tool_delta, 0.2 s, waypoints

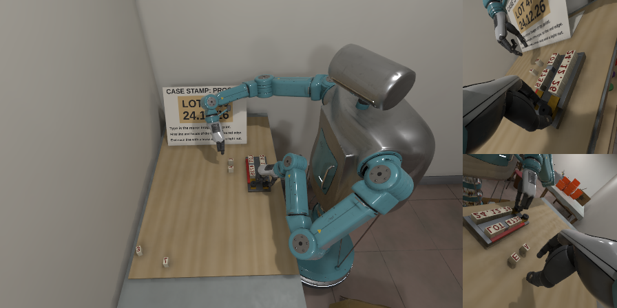R -59 818 829, 7 100 4, 18 3 -98, 22, tips 15 21 124, 15 73 125, 6 43 74. L 137 872 667, 1 100 0, 88 0 -47, 14, tips 15 -26 125, 15 -65 126, 7 -44 74. Base. Camera 925, -1 72 70, 100 1 0

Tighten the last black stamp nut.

R500500500500500500499t500500500i500500500m500500500 L500500500500500540486t501489498i502511497m500500496 B500500500
